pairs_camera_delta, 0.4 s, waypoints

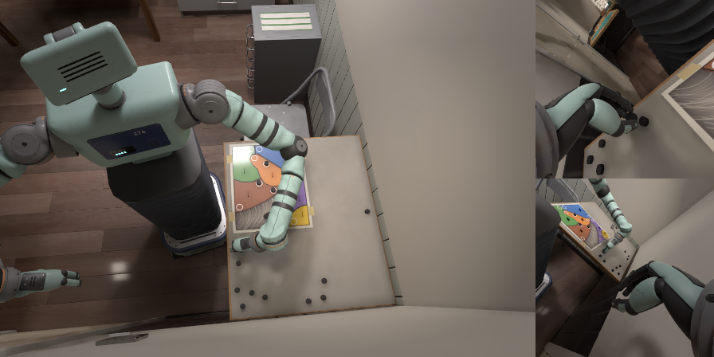R -470 239 721, -4 36 93, 100 -2 5, 15, tips 13 25 105, 18 53 105, 3 54 105. L -89 238 1062, -5 38 92, 98 -15 12, 13, tips 13 -26 104, 20 -52 105, 5 -51 105. Base. Camera 1137, 4 -36 -93

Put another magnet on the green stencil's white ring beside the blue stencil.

R: position x=+0 y=+0 z=+0 rotation rx=-0.1 ry=-0.1 rz=+0.0 grip=-1 thumb thumb_x=+0 thumb_y=+1 thumb_z=+0 middle middle_x=+0 middle_y=+0 middle_z=+0 | L: position x=+5 y=-104 z=+40 rotation rx=+0.7 ry=-3.8 rz=-8.5 grip=-13 thumb thumb_x=+0 thumb_y=-5 thumb_z=-2 index index_x=+0 index_y=+3 index_z=-1 middle middle_x=+1 middle_y=+2 middle_z=-1
